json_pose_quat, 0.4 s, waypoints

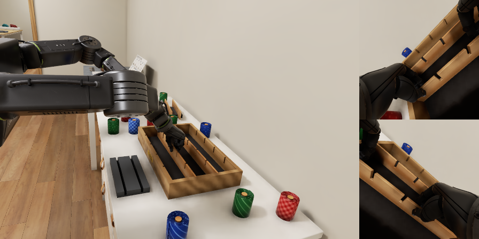R 607 38 49, 1 4 -100, 100 0 1, 0, tips 13 31 104, 20 43 105, 6 44 104, -9 36 47, -18 35 43. L 606 205 55, 1 5 -100, -100 -2 -1, 0, tips 12 -31 104, 19 -43 104, 5 -43 106, -9 -36 47, -18 -35 43. Base. Camera 301 -706 488, 37 86 -36, 93 -36 9
{"right": {"position": [0.607, 0.038, 0.049], "rotation": [0.011, -0.708, -0.706, -0.019], "gripper": 0.000, "thumb": [0.013, 0.031, 0.104], "index": [0.020, 0.043, 0.105], "middle": [0.006, 0.044, 0.104], "ring": [-0.009, 0.036, 0.047], "little": [-0.018, 0.035, 0.043]}, "left": {"position": [0.606, 0.205, 0.055], "rotation": [0.020, -0.713, 0.701, 0.013], "gripper": 0.000, "thumb": [0.012, -0.031, 0.104], "index": [0.019, -0.043, 0.104], "middle": [0.005, -0.043, 0.106], "ring": [-0.009, -0.036, 0.047], "little": [-0.018, -0.035, 0.043]}, "base": [0.000, 0.000, 0.000]}

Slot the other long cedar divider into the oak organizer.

{"right": {"position": [0.609, 0.038, 0.061], "rotation": [0.011, -0.709, -0.705, -0.019], "gripper": 0.005, "thumb": [0.013, 0.028, 0.104], "index": [0.020, 0.047, 0.105], "middle": [0.005, 0.047, 0.105]}, "left": {"position": [0.608, 0.206, 0.068], "rotation": [0.019, -0.713, 0.701, 0.014], "gripper": 0.005, "thumb": [0.012, -0.028, 0.105], "index": [0.019, -0.047, 0.105], "middle": [0.005, -0.047, 0.106], "ring": [-0.009, -0.035, 0.047], "little": [-0.017, -0.034, 0.043]}}
